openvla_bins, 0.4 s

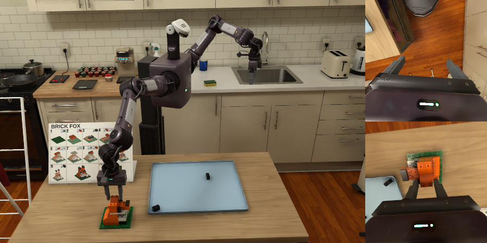R -284 314 1362, 2 90 44, -100 2 -1, 40. L 412 -250 1927, 1 89 45, 30 -43 85, 110. Base. Camera 993, -2 -90 -44

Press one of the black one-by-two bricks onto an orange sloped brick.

133 104 117 128 144 136 94 128 128 128 128 128 128 255 128 128 128
